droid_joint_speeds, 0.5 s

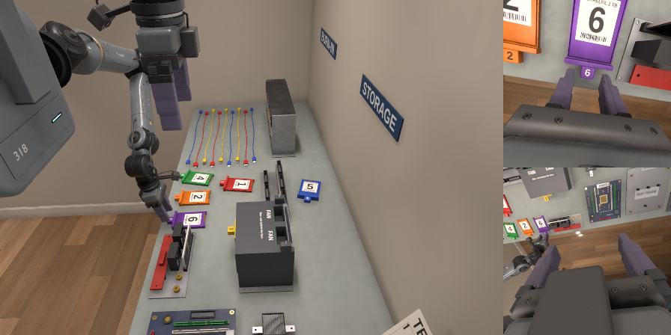R joints 167 14 -135 114 -39 60 -172, 382 -88 597, 0 0 -100, 0 -100 0, 94. L joints 36 68 -109 126 -10 -56 -74, 188 268 45, 21 0 -98, 1 -100 0, 40. Torso joints 686. Base. Camera 496 -559 806, 0 82 -58, 100 -2 -4

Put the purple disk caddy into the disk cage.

[0.00, 0.00, 0.00, 0.00, 0.00, 0.00, 0.00, 0.00, -0.01, -0.09, -0.05, -0.14, 0.10, 0.05, -0.04, 0.58, -0.001, 0.000, 0.000, 0.000]
